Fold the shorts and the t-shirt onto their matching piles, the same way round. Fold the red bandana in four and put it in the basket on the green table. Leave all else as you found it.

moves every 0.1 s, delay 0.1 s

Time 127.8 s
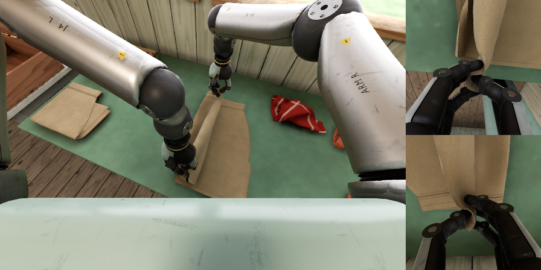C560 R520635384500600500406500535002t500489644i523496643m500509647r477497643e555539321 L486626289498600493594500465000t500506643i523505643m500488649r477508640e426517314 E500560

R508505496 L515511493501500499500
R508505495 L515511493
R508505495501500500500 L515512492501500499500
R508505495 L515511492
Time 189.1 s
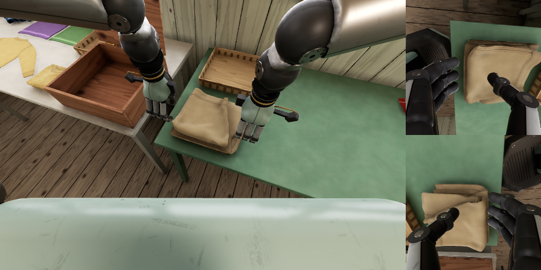C560 R539607317503600509465509407045t500468645i523531646m500531646r477531646e602505297 L471606335503600508534491593045t500532645i523470646m500469646r477469646e404512303 E500560

R521487506499500500500e518498484 L497487508
R522488507499500500500e518500485 L495487508499500500500
R522488507499500500500 L495487508498500501500
R522488508499500500500 L494488508
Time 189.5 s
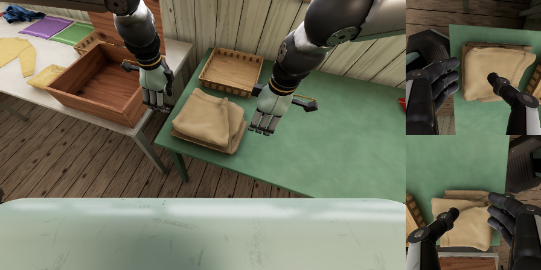C560 R547602320502600507465508407045t500468645i523531646m500531646r477531646e611505290 L470602338503600507534492594045t500532645i523470646m500469646r477469646e404508301 E500560

R523489508498500501500 L494489508499500501500e505490496
R523489508 L494489509499500500500e507486494
R523490508499500500500 L494489509499500500500e506489496
R524491509 L492490509499500500500
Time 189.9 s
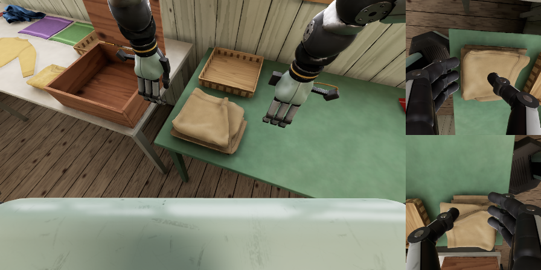C560 R558597324501600505465505407045t500468645i523531646m500531646r477531646e618506283 L467596343502600504535495594045t500532645i523470646m500469646r477469646e406504299 E500560

R524491510499500500500 L491491510499500501500
R525492510499500500500 L491492511499500501500
R525492510499500500500e506500492 L492493510498500501500
R525493510499500500500e501493491 L492493510
